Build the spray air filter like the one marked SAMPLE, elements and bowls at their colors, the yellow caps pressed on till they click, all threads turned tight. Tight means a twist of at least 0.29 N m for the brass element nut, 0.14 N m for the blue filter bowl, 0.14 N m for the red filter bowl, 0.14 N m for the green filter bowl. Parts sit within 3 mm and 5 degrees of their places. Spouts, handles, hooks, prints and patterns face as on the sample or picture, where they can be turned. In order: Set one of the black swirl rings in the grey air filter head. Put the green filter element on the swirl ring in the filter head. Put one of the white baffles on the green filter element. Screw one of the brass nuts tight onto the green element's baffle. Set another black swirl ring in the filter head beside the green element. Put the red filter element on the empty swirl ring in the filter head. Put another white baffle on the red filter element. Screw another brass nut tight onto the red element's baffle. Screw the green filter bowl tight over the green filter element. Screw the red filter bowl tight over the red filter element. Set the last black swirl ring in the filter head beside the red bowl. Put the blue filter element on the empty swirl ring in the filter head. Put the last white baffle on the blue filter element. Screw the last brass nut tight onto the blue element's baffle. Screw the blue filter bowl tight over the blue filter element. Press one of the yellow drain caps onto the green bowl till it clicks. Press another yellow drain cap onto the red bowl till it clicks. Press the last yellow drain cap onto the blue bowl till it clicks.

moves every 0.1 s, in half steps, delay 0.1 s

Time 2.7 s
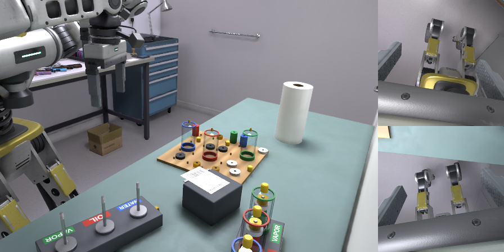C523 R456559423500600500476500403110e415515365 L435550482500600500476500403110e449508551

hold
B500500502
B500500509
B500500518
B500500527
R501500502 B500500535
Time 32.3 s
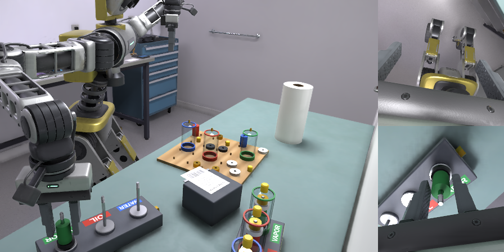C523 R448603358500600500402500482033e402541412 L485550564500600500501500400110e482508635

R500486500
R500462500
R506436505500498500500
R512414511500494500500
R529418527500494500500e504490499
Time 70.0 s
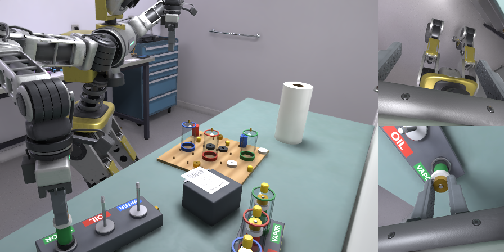C523 R448594358500600500518500402020e403530413 L485550564500600500501500400110e482508635

R500500500500584500500
R500500500500562500500
R500500500500544500500
R500500500500528500500
R500500500500514500500
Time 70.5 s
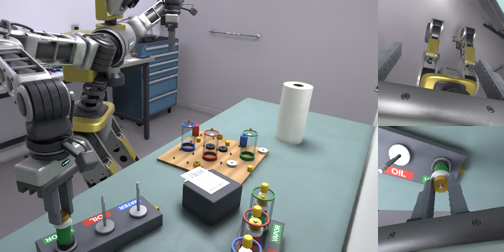C523 R448594358500600500464500407020e403529413 L485550564500600500501500400110e482508635

hold
hold
R500500500500510500500
R500500500500520500500
R500500500500524500500
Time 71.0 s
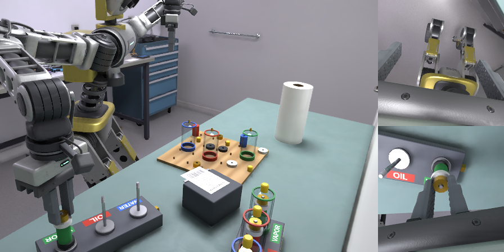C523 R448594358500600500455500411020e403528413 L485550564500600500501500400110e482508635

R500500500500524500500
R500500500500516500500
hold
hold
R500500500500500500510
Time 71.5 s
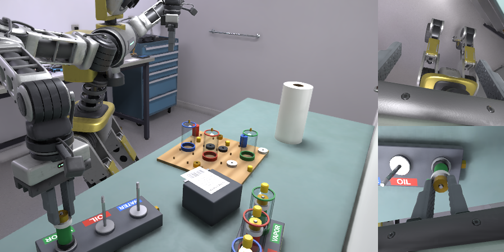C523 R448594358500600500445500416020e404528413 L485550564500600500501500400110e482508635

hold
hold
hold
R500500500500492500500
R500500500500456500500
R500500500500418500500e496514499
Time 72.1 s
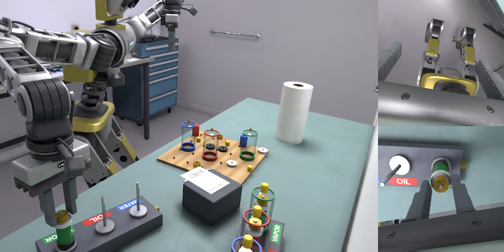C523 R448594358500600500451500413030e404528413 L485550564500600500501500400110e482508635

R500500500500400500500
R500500500500396500500
R500500500500396500500
R500500500500398500500e497512499
R500500500500398500500
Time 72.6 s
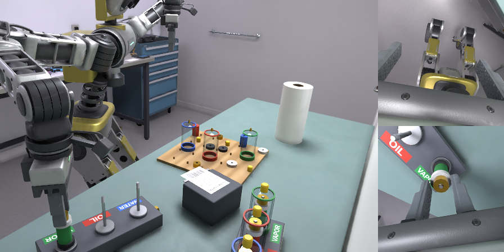C523 R448594358500600500542500409030e403531413 L485550564500600500501500400110e482508635

R500502500500398500500
R500500500500396500500e497512499
R500500500500396500500
R500500500500398500500
R500500500500398500500
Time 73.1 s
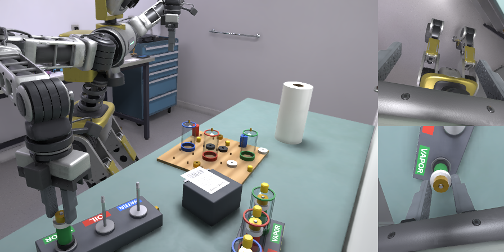C523 R448594358500600500599500484030e402533413 L485550564500600500501500400110e482508635

R500500500500396500500e498508501
R500500500500396500500
R500500500500398500500
R500500500500398500500e496510501
R500500500499396498500
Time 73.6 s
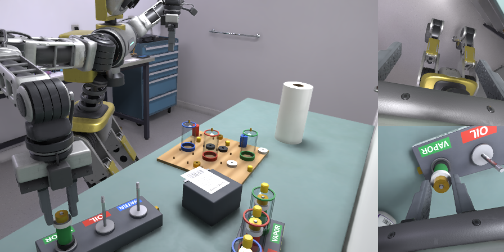C523 R448594358500600500568500573030e402535413 L485550564500600500501500400110e482508635

R500500500500396500500
R500500500500398500500
R500500500500398500500e498508501
R500500500500398500500
R500500500500396500500
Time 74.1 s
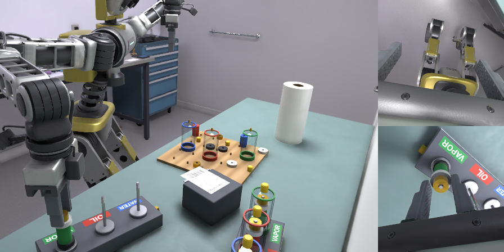C523 R448594358500600500477500597030e402536413 L485550564500600500501500400110e482508635

R500500500500396500500
R500500500500398500500e498508501
R500500500500398500500
R500500500500396500500
R500500500500396500500e498508501
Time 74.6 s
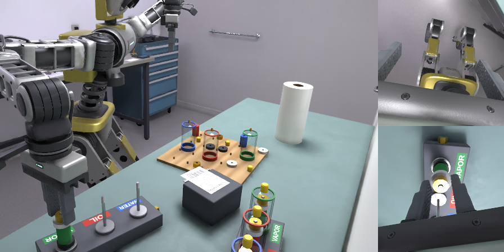C523 R448594358500600500406500535030e402536413 L485550564500600500501500400110e482508635

R500500500500404500500
R500500500500442500500
R500500500500480500500
hold
R500500500500500500470
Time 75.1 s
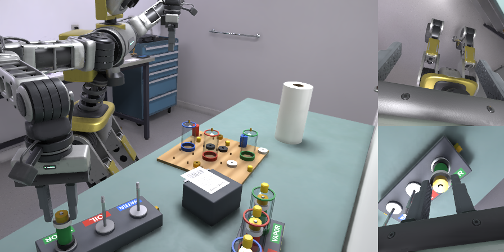C523 R448594358500600500402500479030e401537413 L485550564500600500501500400110e482507635

hold
hold
hold
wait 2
R500500500500530500500
R500500500500560500500
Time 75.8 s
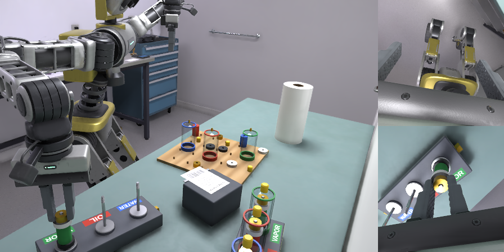C523 R448594358500600500402500482020e401537413 L485550564500600500501500400110e482507635

R500500500500572500500
R500500500500572500500e500502500
R500500500500570500500
R500500500500568500500
R500500500500554500500
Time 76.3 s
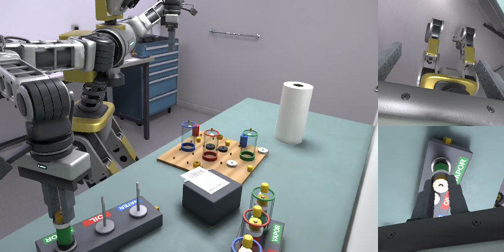C523 R449594358500600500411500546020e402536413 L485550564500600500501500400110e482508635

R500500500500486500500
hold
hold
hold
hold
R500500500500512500500
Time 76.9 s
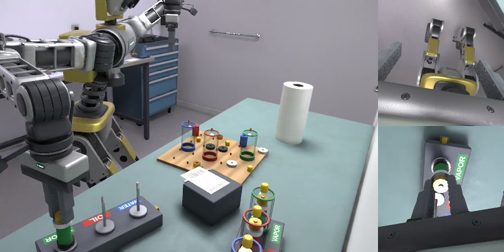C523 R448594358500600500412500547020e402536413 L485550564500600500501500400110e482508635

R500500500500526500500
R500500500500534500500e498506501
R500500500500534500500
R500500500500524500500
hold
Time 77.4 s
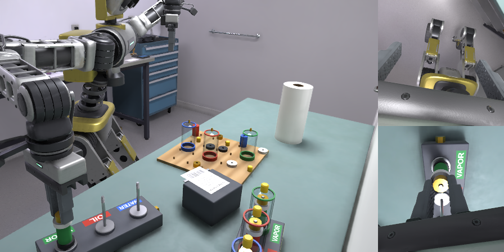C523 R449594358500600500423500564021e402536413 L485550564500600500501500400110e482508635

hold
R500500500500504500510
R500500500500504500509
hold
hold
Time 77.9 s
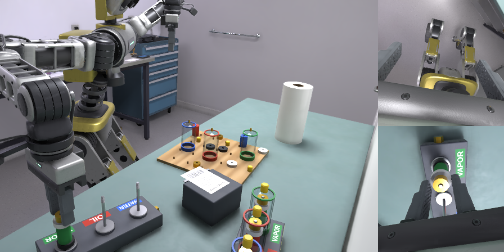C523 R449594358500600500425500566029e402536413 L485550564500600500501500400110e482508635

R500496500500500500500
R504480507
R512464519
R533468546
R552478572
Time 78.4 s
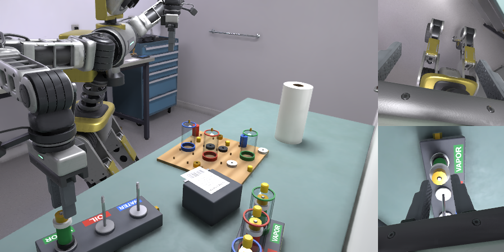C523 R451589361500600500425500567029e400534413 L485550564500600500501500400110e482508635

R560488584e495496504
R560492586500498500500e500502500
R560496586502484499500e509504495
R562496585502466499509e518504490
R562498585502450499500e527504487
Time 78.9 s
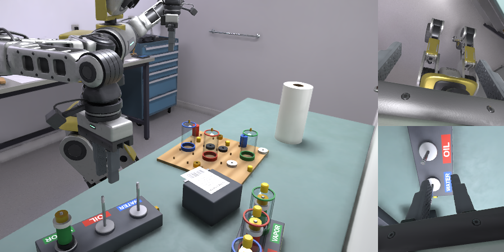C523 R467586384500600500420500560032e402534413 L485550564500600500501500400110e482508635

R562498583500438500500e531510484
R560498586500432500500
R562498585502430499500
R560498584503430501500
R560496584500432500500
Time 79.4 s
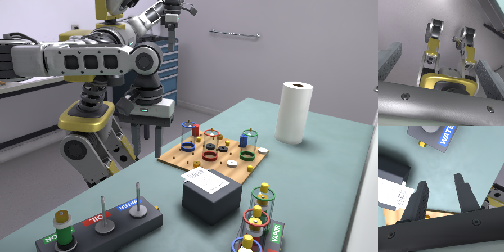C523 R484585408500600500400500502038e414536408 L485550564500600500501500400110e482507635

R560498584500432500500
R562498583500432500500
R562498585502432499500
R560498586502432499500
R560498586500432500500
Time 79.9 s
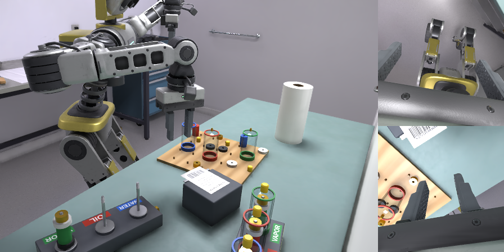C523 R501585431500600500420500440038e438541405 L485550564500600500501500400110e482507635

R562498583500432500500
R562498583502432499500
R560498584500432500500
R560502584500434500500e598512539
R560510584500436500500
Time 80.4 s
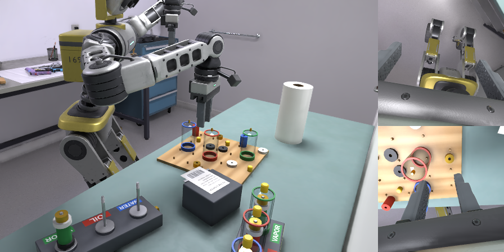C523 R518584455500600500473500404038e467547412 L485550564500600500501500400110e482508635

R559522582500450500500
R553540576502470499500
R538566553502486499500
R522584529
R510584512
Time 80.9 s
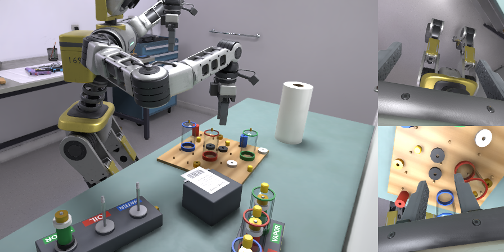C523 R532596473499600500506500400038e482553423 L485550564500600500501500400110e482508635

R503572503
R500548500
R497528499
R499512498
hold
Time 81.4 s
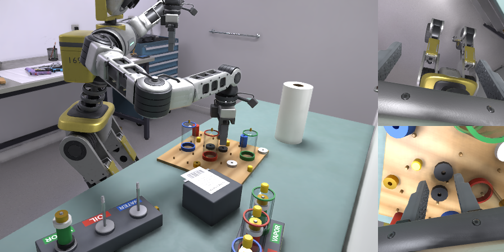C523 R532610474499600500506500400038e482558423 L485550564500600500501500400110e482508635

hold
hold
R503494497499500498500
R505490496
R507494496
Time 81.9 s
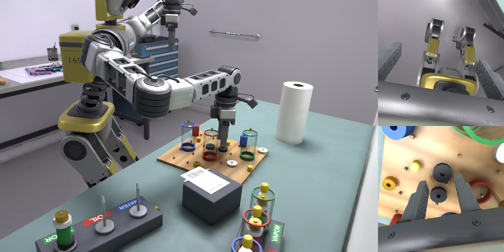C523 R533609474501600500506500400038e481557423 L485550564500600500501500400110e482508635

R507502496
R503506497
R499506498
R500504500
hold
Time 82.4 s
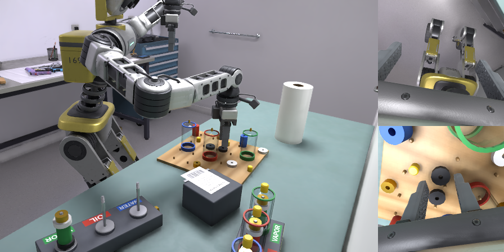C523 R534610473500600500506500400038e482557423 L485550564500600500501500400110e482508635

hold
hold
R500510500
R500520500
R500526500
R500524500
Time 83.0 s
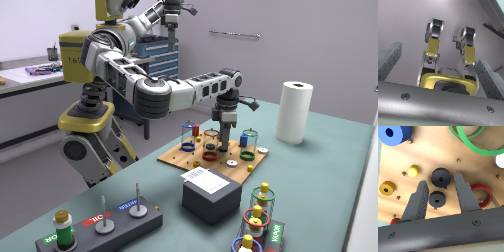C523 R534613473500600500506500400038e481559423 L485550564500600500501500400110e482508635

R500516500
R500508500
hold
hold
R500500500500500500483
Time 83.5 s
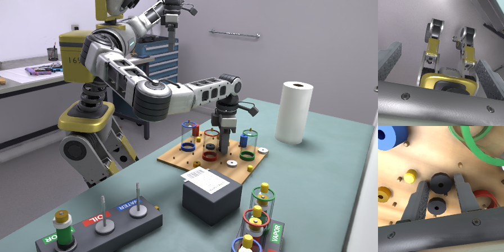C523 R534616473500600500506500400038e481560424 L485550564500600500501500400110e482508635

hold
hold
hold
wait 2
R500474500
R499446498
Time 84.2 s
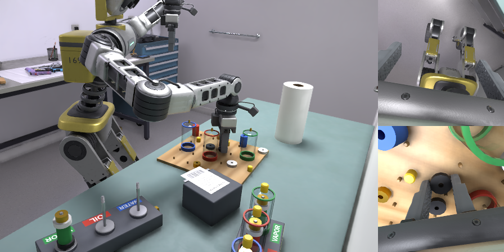C523 R534616473500600500506500400030e481559423 L485550564500600500501500400110e482508635

R496420495
R491404486
R480402471
R469412455
R458430438501508502500
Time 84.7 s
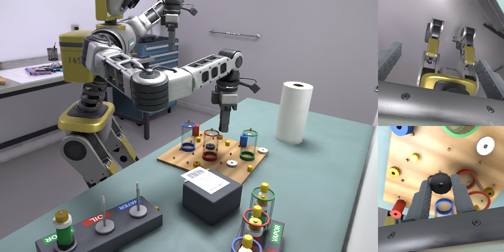C523 R531592468501600500506500400030e478550419 L485550564500600500501500400110e482508635

R450450426501518502500
R443472417501526502500
R440488414498532501500
R439498412498536501500
R441502412501536502500
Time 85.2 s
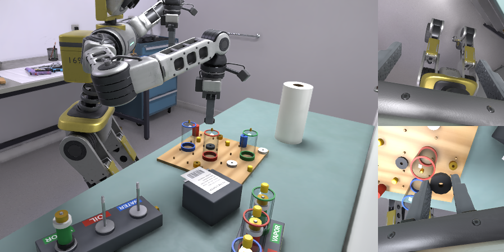C523 R516582447501600500484500401030e454545407 L485550564500600500501500400110e482508635

R441504412500536500500
R441504412500536500500
R439502412500534500500
R439504410500534500500
R440504410498536501500e421486508
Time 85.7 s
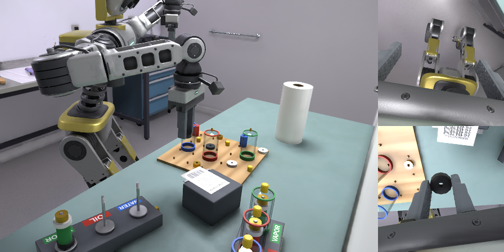C523 R499583422500600500451500413030e427539405 L485550564500600500501500400110e482508635

R441504412498536501500e428492512
R439504412500536500500e433494515
R439504412500536500500e442492516
R441504412500534500500
R441504412499534503500
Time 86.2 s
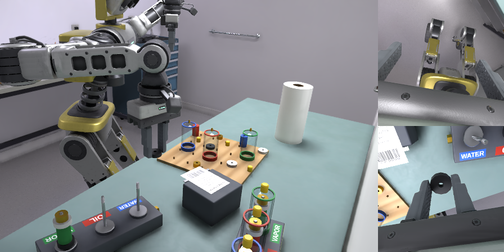C523 R482584398501600500425501434030e410536409 L485550564500600500501500400110e482508635

R441504412498536501500
R442506413500534500500
R447508424500524500500
R458508440498516501500
R474508462
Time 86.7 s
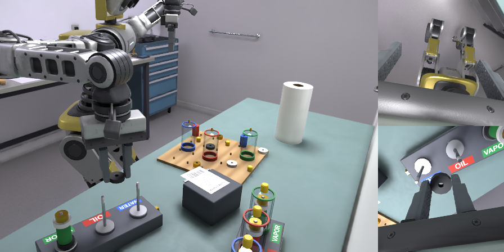C523 R466586375500600501409501458030e404534412 L485550564500600500501500400110e482508635

R487508479e498506501
R495506489e500506500
R499504496e500504500
R500502500
hold
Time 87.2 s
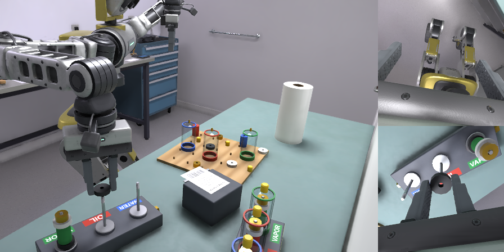C523 R463588370500600500408500460030e404535412 L485550564500600500501500400110e482508635

hold
hold
R501502502
R500508500
R500512500
R500512500
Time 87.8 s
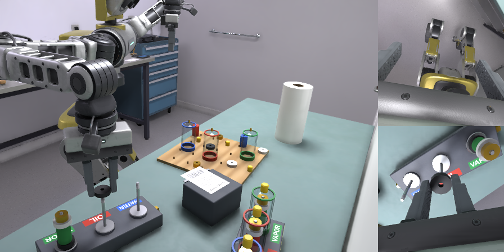C523 R463589370500600500408500460030e404535412 L485550564500600500501500400110e482508635

R500510500
R498510501
R500510500
hold
hold
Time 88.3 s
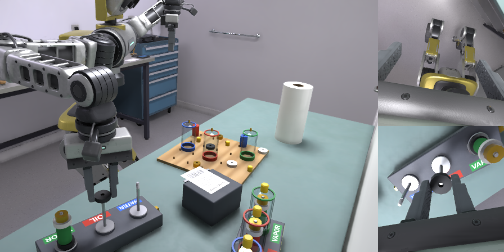C523 R463592371500600500408500460030e404536412 L485550564500600500501500400110e482508635

hold
R500526500
R500554500
R500566500
R500564500
R500546500e505512496
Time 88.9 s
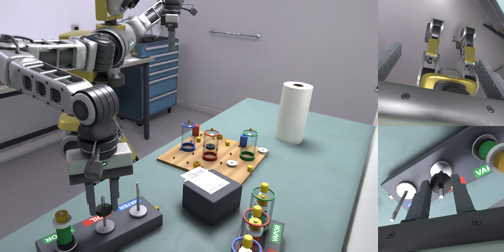C523 R463603371500600500408500460030e405536411 L485550564500600500501500400110e482508635

R500526500
R500510500
hold
hold
R500500500500500500510
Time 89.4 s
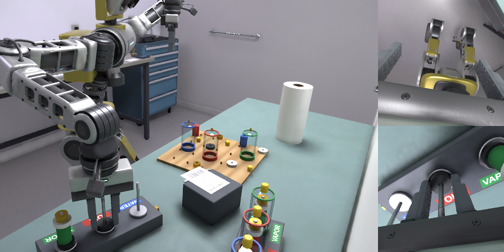C523 R463608370500600500408500460030e405538411 L485550564500600500501500400110e482508635

R500500500500500500508
hold
hold
R500488500
R500464500
R501436502
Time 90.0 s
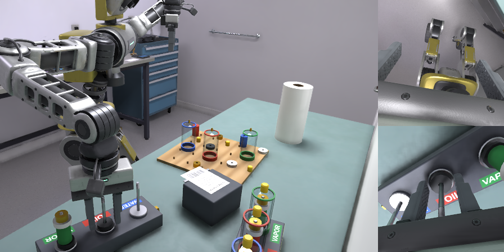C523 R463606371500600500408500460038e405537411 L485550564500600500501500400110e482508635

R502412506
R508410525500498500500e491492505
R519424553e491494505
R528444575e493494504
R534466590503498501500e500500500
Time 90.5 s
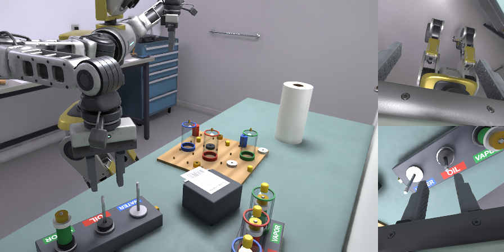C523 R466585379500600499409500459038e402534412 L485550564500600500501500400110e482508635

R536484596503498501494
R537496598
R535502600500498500500
R537504599
R537506598502498499500e535512485
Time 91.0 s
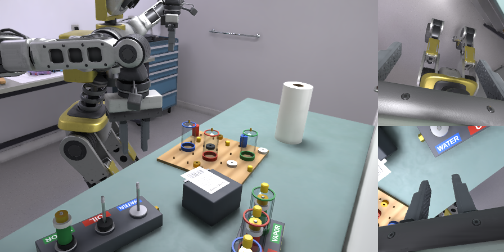C523 R476582405500600499409499458032e406534411 L485550564500600500501500400110e482508635

R537506598
R537504598
R537504599502498499500
R537504599
R537504598500498500500
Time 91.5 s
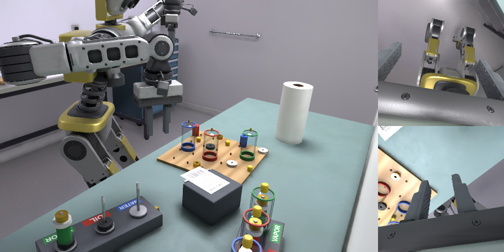C523 R487583433500600500410500456032e423538406 L485550564500600500501500400110e482508635

R535504598
R537506598
R537504598502500499500
R535504598502498499500
R537504598e620522536
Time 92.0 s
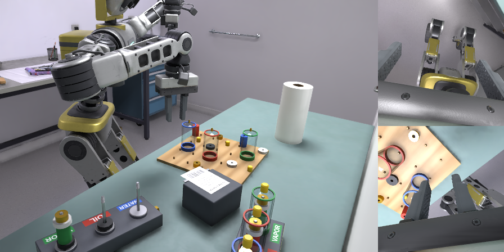C523 R496584460500600500411500455032e454546407 L485550564500600500501500400110e482508635

R537506599e617516547
R537508599500498500500e613516559
R537514598e602518567
R534528594502498499500
R532542589
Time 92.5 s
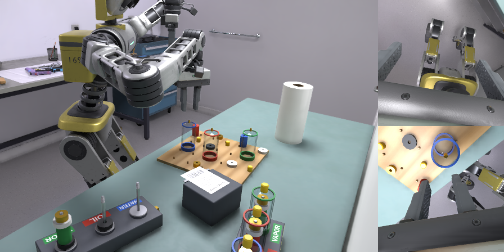C523 R507587487500600499411499454032e484551424 L485550564500600500501500400110e482508635

R526552569
R516558543500498500500
R507552521
R502536508
R500520500
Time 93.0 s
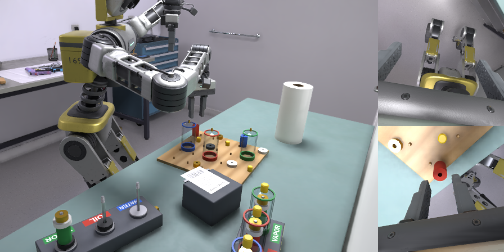C523 R511601501499600499412499453032e491558433 L485550564500600500501500400110e482508635

hold
hold
R500500500
hold
R500510500
R500526500
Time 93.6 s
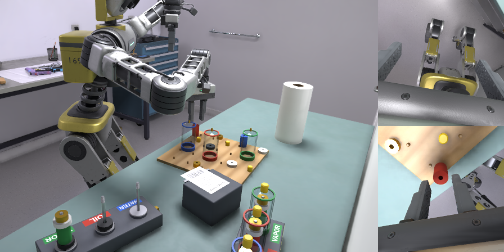C523 R512603501500600500412500453032e490559432 L485550564500600500501500400110e482508635

R500536500
R500540500
R500534500
R500520500
R500508500
